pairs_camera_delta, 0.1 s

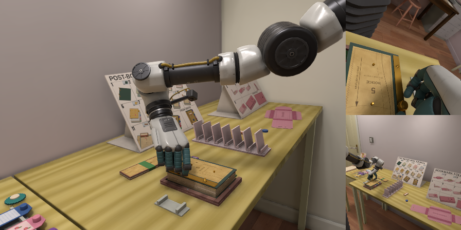R 13 140 571, 5 97 25, 36 21 -91, 13, tips 17 27 106, 18 67 108, 7 44 74, -10 40 66, -22 39 59. Base. Camera 1092, -5 -97 -25

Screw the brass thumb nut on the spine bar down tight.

position x=+0 y=+0 z=+0 rotation rx=+0.0 ry=+0.1 rz=+0.0 grip=-7 thumb thumb_x=+0 thumb_y=+5 thumb_z=+0 index index_x=+0 index_y=-5 index_z=+0 middle middle_x=+0 middle_y=+0 middle_z=-1 ring ring_x=+0 ring_y=+0 ring_z=+0 little little_x=+0 little_y=+0 little_z=+0 | base forward=+0 left=+0 turn_left=+0.0
